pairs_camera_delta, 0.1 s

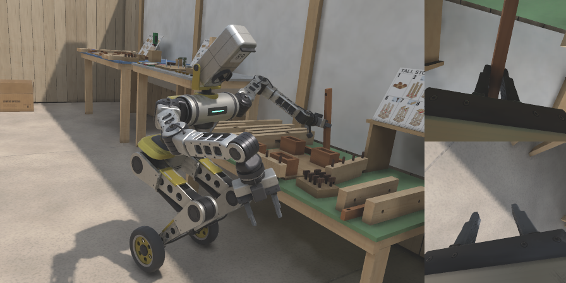R 141 198 971, 32 88 36, 95 -32 -5, 59. L 639 -91 2040, 80 17 58, -53 -26 81, 19. Base. Camera 595, 8 -96 -26

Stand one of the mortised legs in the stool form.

R: position x=+0 y=+0 z=+0 | L: position x=+1 y=-1 z=+0 rotation rx=-0.1 ry=+0.0 rz=+0.1 grip=-19 | base forward=+0 left=+0 turn_left=+0.0
